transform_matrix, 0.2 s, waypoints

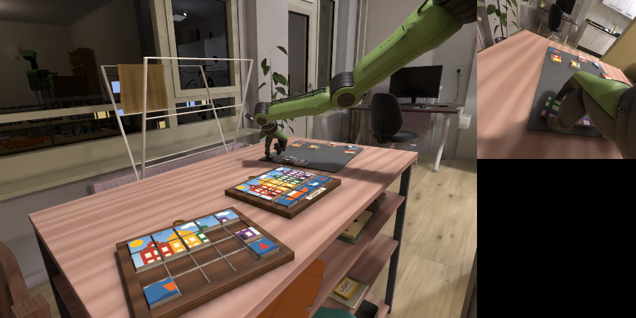R 377 -647 23, 10 -19 -98, -89 -45 0, 25, tips 15 19 124, 15 73 125, 7 44 67, -10 41 59. Base. Camera 694 403 335, -15 -95 -29, -98 17 -5
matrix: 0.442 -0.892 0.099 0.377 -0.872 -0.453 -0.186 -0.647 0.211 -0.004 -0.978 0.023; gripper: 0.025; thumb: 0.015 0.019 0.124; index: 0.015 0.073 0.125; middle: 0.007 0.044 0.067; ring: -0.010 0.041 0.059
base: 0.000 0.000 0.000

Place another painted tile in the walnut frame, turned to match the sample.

matrix: 0.442 -0.892 0.097 0.377 -0.872 -0.452 -0.187 -0.646 0.211 -0.001 -0.978 0.028; gripper: 0.010; thumb: 0.016 0.032 0.122; index: 0.016 0.061 0.123; middle: 0.007 0.044 0.064; ring: -0.010 0.042 0.057
